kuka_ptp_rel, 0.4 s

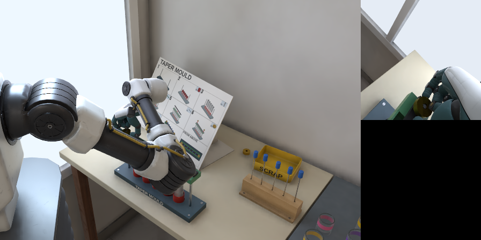R joints 3 47 111 71 -77 -36, 413 -331 948, 0 -1 -100, 60 80 -1, 16, tips 17 25 107, 17 69 108, 7 43 74, -10 40 66, -22 39 59. Torso joints 431. Base. Camera -649 -319 1729, 81 -15 -56, -17 -98 1

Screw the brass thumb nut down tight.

PTP_REL {A1 3.94, A2 -1.98, A3 -3.71, A4 2.99, A5 -6.98, A6 -9.64}
GRIP(11.8)
SET_thumb({thumb_x 0.1, thumb_y 1.5, thumb_z -0.3})
SET_index({index_x 0.4, index_y -1.8, index_z -0.9})
SET_little({little_x -0.1, little_y 0.0, little_z -1.0})
